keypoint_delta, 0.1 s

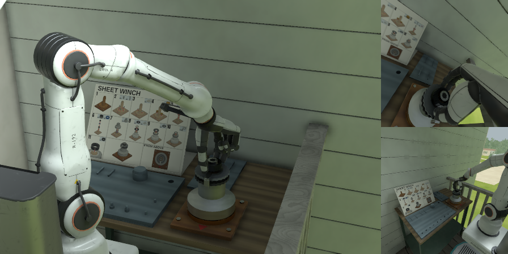R 74 750 1381, 1 100 0, 56 -1 83, 67, tips 21 22 177, 34 110 179, 9 110 178, -14 57 93, -31 55 85. Base. Camera 952, 0 42 91, 100 -1 0

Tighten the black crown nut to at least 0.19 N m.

R501500500508500490488501512t500500500i500500500m500499500r500500500l501500499 B500500500
